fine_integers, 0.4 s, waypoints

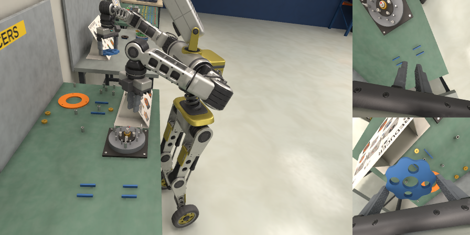R 402 -258 352, 0 0 -100, 80 61 0, 104. L 423 315 353, 5 3 -100, -47 88 0, 18. Base. Camera 626 1019 824, -39 -73 -56, -91 40 12
40169,-25821,35221,-13948,-28146,-40,10373,42346,31488,35252,-7510,29939,230,1788,0,0,0

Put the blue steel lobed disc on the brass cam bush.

40101,-25701,35362,-13943,-28147,-30,9368,42239,31578,35270,-7505,29922,215,1788,1107,-81,-1019
